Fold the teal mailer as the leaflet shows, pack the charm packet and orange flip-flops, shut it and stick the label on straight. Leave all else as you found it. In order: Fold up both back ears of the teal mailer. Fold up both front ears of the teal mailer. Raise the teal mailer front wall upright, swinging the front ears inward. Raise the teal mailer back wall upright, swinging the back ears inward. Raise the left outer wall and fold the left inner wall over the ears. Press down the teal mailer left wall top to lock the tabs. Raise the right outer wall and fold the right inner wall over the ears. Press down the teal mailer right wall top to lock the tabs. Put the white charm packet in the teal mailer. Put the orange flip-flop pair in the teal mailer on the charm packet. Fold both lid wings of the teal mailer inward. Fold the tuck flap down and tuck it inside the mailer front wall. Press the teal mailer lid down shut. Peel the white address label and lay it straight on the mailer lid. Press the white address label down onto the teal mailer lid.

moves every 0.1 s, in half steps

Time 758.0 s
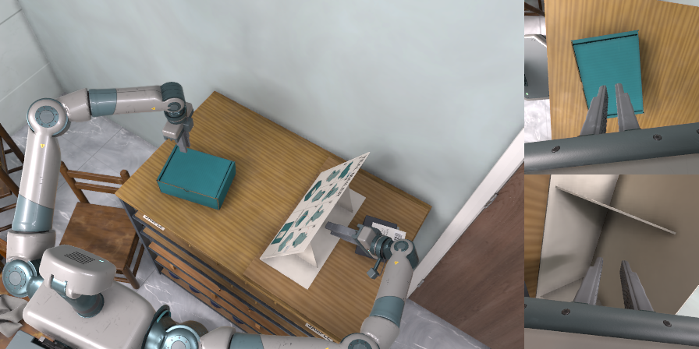C558 R549849417432549554449415513030e553802307 L430832485501600503533497595014e349755455

R458552499489502513500
R475526499493500506500
hold
hold
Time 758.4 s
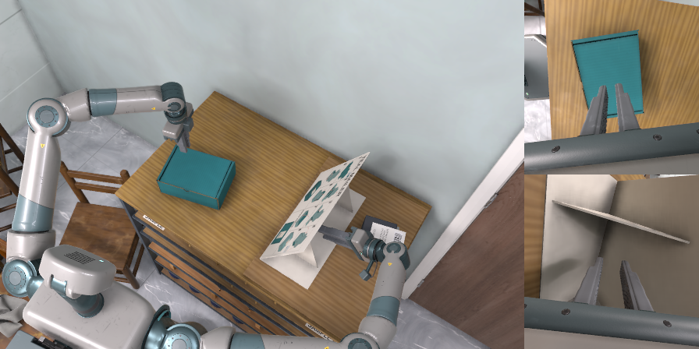C558 R545854417430548552453413517030e553804308 L430832485501600503533497594014e349754455

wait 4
R496496500 L496498500
L494498500
hold
hold
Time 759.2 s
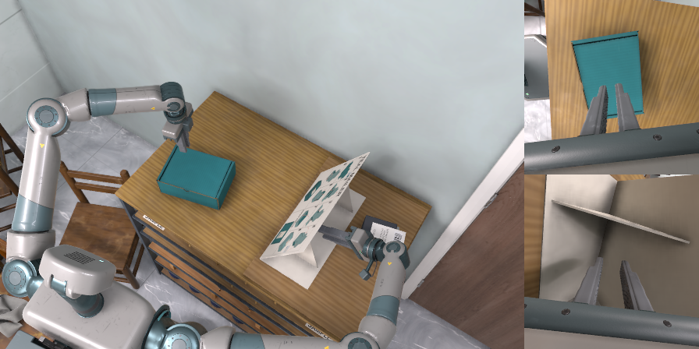C558 R545854418430548552453413517030e553804308 L430832485501600503533497594014e349755455

R496496499
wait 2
B500497500
B498490500
B496479500
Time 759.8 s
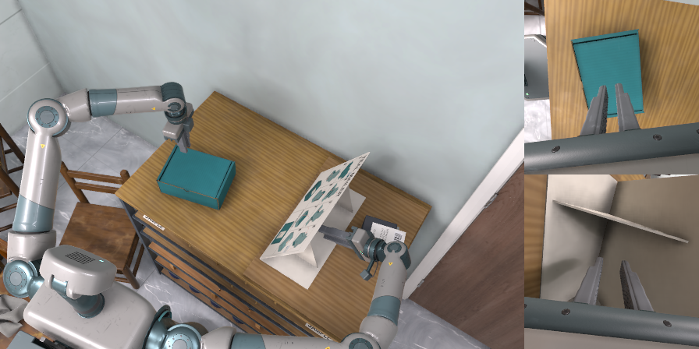C558 R546854417430549552453414517030e554804307 L431832485501600503533497595014e350754454

B493467500
B491456500
B489448500
B489442501
